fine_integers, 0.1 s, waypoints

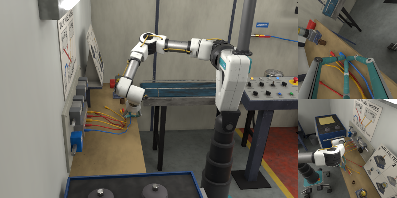R 496 -179 893, 12 -66 -74, -13 73 -67, 7, tips 0 -17 199, 6 -1 198, -6 -1 197. Base. Camera 427 1265 1656, -2 -91 -41, -100 0 4
49649,-17949,89335,-2503,28596,-10960,659,0,-1707,19880,562,-120,19765,-623,-60,19663,0,0,0

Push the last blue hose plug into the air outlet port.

49633,-17908,89279,-2527,28550,-11007,1326,0,-1813,19921,-1058,-473,19115,936,-355,19066,-3,-4,-1
